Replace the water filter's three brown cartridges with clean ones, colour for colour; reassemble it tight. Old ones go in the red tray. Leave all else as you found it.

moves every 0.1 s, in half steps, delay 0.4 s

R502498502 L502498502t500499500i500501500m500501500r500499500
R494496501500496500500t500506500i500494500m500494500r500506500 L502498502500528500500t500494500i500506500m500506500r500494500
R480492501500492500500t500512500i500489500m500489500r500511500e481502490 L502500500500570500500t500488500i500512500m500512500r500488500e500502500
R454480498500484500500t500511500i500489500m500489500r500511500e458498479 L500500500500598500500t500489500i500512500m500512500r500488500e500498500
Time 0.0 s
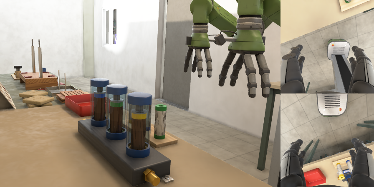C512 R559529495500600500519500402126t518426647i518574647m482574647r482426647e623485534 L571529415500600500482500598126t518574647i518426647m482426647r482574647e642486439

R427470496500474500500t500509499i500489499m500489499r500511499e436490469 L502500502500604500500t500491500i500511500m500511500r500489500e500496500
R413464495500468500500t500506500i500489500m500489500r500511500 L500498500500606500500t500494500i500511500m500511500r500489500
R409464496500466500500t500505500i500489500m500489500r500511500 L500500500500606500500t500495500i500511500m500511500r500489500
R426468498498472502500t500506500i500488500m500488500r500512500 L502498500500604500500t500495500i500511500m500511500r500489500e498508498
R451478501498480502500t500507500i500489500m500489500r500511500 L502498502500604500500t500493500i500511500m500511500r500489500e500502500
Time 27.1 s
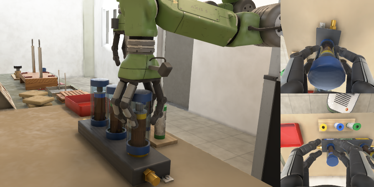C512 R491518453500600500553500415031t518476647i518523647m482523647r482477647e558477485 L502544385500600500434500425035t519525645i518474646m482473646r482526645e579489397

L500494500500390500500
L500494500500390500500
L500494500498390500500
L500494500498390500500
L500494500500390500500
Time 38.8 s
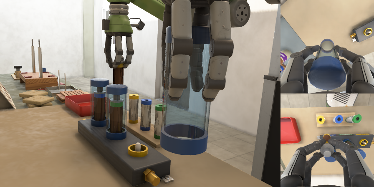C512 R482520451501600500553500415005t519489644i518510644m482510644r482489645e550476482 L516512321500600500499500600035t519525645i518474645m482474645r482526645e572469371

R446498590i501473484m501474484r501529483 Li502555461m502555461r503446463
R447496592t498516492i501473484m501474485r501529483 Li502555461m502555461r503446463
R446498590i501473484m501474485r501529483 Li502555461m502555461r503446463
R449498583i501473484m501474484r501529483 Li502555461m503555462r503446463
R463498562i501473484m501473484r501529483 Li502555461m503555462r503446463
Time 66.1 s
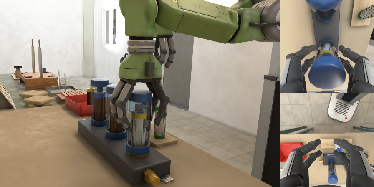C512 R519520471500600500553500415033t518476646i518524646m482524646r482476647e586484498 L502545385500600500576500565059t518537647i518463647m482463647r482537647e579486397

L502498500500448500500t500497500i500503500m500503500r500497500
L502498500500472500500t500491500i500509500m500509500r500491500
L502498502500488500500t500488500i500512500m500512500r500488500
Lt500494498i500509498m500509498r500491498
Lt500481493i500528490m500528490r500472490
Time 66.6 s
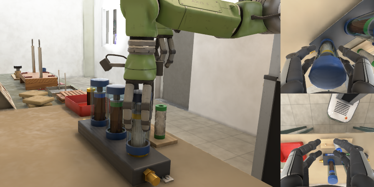C512 R519520471500600500553500415033t518476646i518524646m482524646r482476647e586484498 L502545385500600500504500600058t518537647i518463647m482464647r482537647e579482397

Lt500467485i500546476m500545476r500455476
Lt500459478i500554465m500553465r500447465
Lt500459478i500554464m500553464r500446464
hold
L500494500
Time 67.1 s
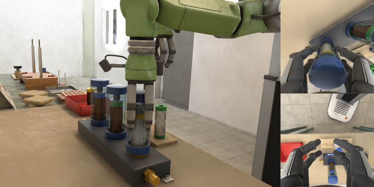C512 R519520471500600500553500415033t518476646i518524646m482524646r482476647e586484498 L503545386500600500499500600038t519527645i518473646m482475645r482526646e579482397

Li500554463
L500492500
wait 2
L500492500500546502500
L498494498500592502500
L498494498500610500500
L498492500500612500500
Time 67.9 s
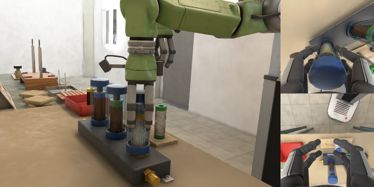C512 R519520471500600500553500415033t518476646i518524646m482524646r482476647e586484498 L503545386501600500499500600037t520526645i518474645m482475645r482525645e579482397

L498494500500610502500
L496494501500610502500
Re500498500 L496492501500612500500e494518499
L496494501500612500500
L497494503502610500500
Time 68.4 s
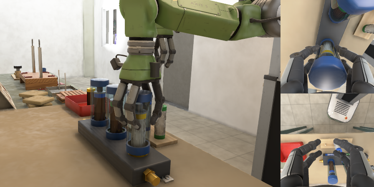C512 R519520470500600500553500415033t518476646i518524646m482524646r482476647e586484498 L502545385500600500581500558036t520526645i518474645m482476645r482526645e578485397

L497494503502610500500
L497494503500610502500
L499492504500612502500
L499492504500610500500
L499494504500610500500
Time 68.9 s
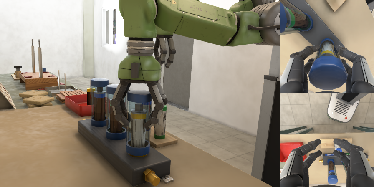C512 R519520470500600500553500415033t518476646i518524646m482524646r482476647e586484498 L502545385501600500591499458037t520526645i518474645m482476645r482526645e577490397

L499494504502612500500t497460478i501554463m501552464r501447464
L499494504502612500500i501554463m501552464r501447464
L501494504500610500500i501554463m501552464r501447464
L501492504500610500500i501554463m501552464r501447464
L501494504500612500500i501554463m501552464r501447464
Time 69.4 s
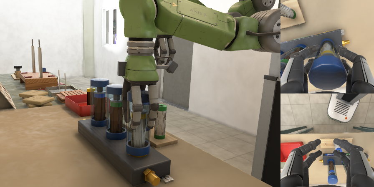C512 R519520470500600500553500415033t518476646i518524646m482524646r482476647e586484498 L502545386500600500509500400037t520526645i518474645m482476645r482525645e577493397

L501494504500612500500i501554463m501552464r501447464
L503494503500610500500i501554463m501553464r501447464
L503494503502606500500t499469486i501545476m501543476r501457476
L502494502502586500500t500489497i501517495m501517495r501483495
L502494502500560500500t500501500i500500501m500500501r500500501
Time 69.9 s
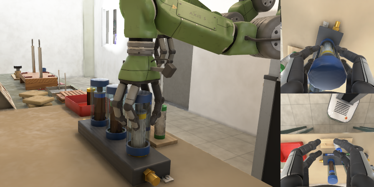C512 R519520470500600500553500415033t518476646i518524646m482524646r482476647e586484498 L502545386500600500418500443037t519526645i518474645m482475645r482525645e577497397

L502494502500534500500t500501500i500499500m500499500r500501500
Lt500502500i500499500r500501500
L502496502500500500500t500502500i500500499m500499499r500501499
L502498500500486500500t499505500i500496499m500494499r500506499
L502498500500448500500t499509501i500493500m500491500r500510500
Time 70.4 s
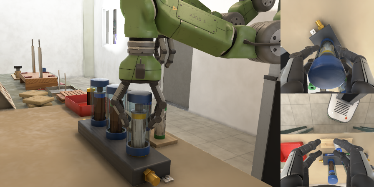C512 R519520471500600500553500415033t518476646i518524646m482524646r482476647e586484498 L502545386500600500400500508042t519529646i518471647m482472647r482527646e577499397

L504498499498410500500t499507501i500492500m500491500r500508501
L504500499500392500500t500503501i500496501m500495501
L502500498500390500500i500499500
L502498500500390500500
L502498502500390500500m500501500
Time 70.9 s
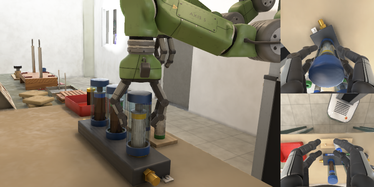C512 R519520471500600500553500415033t518476646i518524646m482524646r482476647e586484498 L502545386500600500404500472057t518537646i518464646m482464646r482536646e577498397

L502500502500390500500
L502498500500390500500
L502498500500388500500
L502498500500388500500
L502498502500390500500
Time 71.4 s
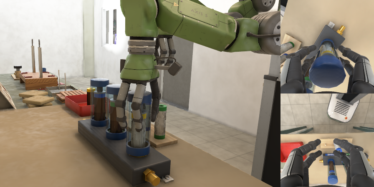C512 R519520471500600500553500415033t518476646i518524646m482524646r482476647e586484498 L502545386500600500476500403058t519537647i518463646m482463647r482537647e578493397

L502498502500390500500
L502498500500390500500
L502498500500390500500
L502498500500390500500
L502498502500390500500
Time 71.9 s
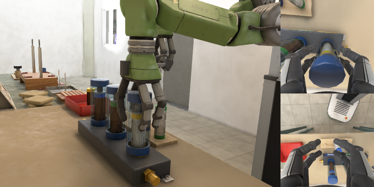C512 R519520471500600500553500415033t518476646i518524646m482524646r482476647e586484498 L502544386500600500573500431058t519537647i518463646m482463647r482537647e578488397

L502498502500388500500
L502498500500390500500
L502498500498390500500
L502498502498390500500
L502498502500390500500
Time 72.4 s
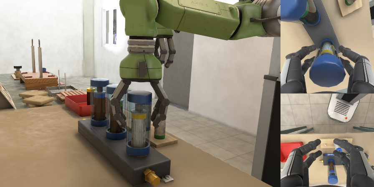C512 R519520471500600500553500415033t518476646i518524646m482524646r482476647e586484498 L502544386500600500596499528058t519537647i518463646m482463647r482537647e578483397

L502498500500394502500
L500498500500418502500
L502498500500448500500t500497500i500503500m500503500r500497500
L502498500500472500500t500491500i500508500m500508500r500492500
Lt500488500i500512500m500512500r500488500
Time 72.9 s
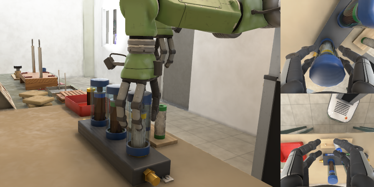C512 R519520471500600500553500415033t518476646i518524646m482524646r482476647e586484498 L502544385500600500525500597058t519537647i518463646m482463647r482537647e579478397

L502498502500498500500t500494499i500508499m500509499r500491499
Lt500481494i500527491m500528491r500472491
Lt500466484i500546476m500545476r500454476
Lt500458476i500555462m500555462r500445462
L502496500498508500500i500554464m500553464r500446463
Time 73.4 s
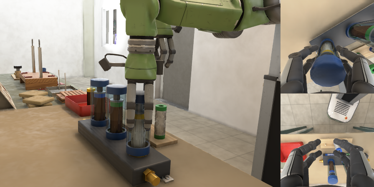C512 R519520471500600500553500415033t518476646i518524646m482524646r482476647e586484498 L502544386500600500499500600042t519529647i518471647m482471647r482529647e579477397

Re500498500 L502496500498546500500r500447464e498514500
L502496500500588500500t498464482i500550470m500549470r500451470
L502496500502608500500t498461478i500553464m500553464r500447464
L502496500500610500500
L502496500500610502500
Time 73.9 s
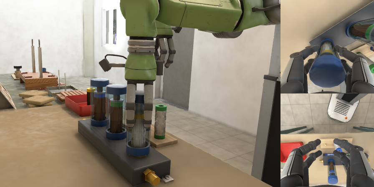C512 R519520471500600500553500415033t518476646i518524646m482524646r482476647e586483498 L502545386500600500513500599036t520525645i518474645m482475645r482526645e579478397

L502496500500610500500
L502496500500610500500
L502496500500610500500
L502496500502610500500
L502496500500610500500
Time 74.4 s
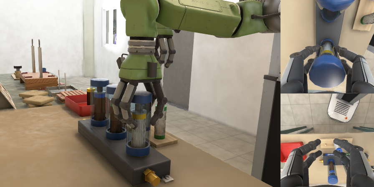C512 R519520471500600500553500415033t518476646i518524646m482524646r482476647e586483498 L502545385500600500592500539036t520525645i518474645m482474645r482525645e579482397

L502496500500612500500
L502496502500610500500
L502496502500610500500
L502496500500612500500
L502496500500610500500
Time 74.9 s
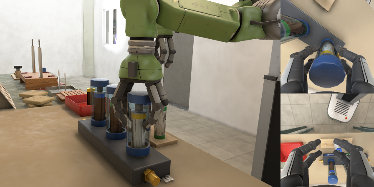C512 R519520471500600500553500415033t518476646i518524646m482524646r482476647e586483498 L502545385500600500580500440036t520525645i518474645m482474645r482525645e579486397

L502496500500610500500
L502496500500610500500
L504496499500610500500
L504496499500612500500
L504496499500612500500
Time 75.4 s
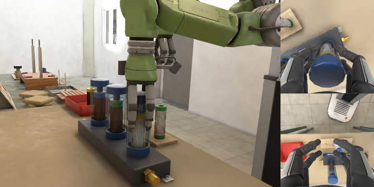C512 R519520471500600500553500415033t518476646i518524646m482524646r482476647e586483498 L502545386500600500488500401036t520525645i518474645m482474645r482525645e578490397

L504496499500610500500
L502496500500606500500t499469486i501544476m501544476r501457477
L502496500500586500500t500489497i500517495m500517495r500483495
L502496500500560500500t500501500i500500501m500500501r500500501
L502496500500532500500t500501500i500499500m500499500r500501500
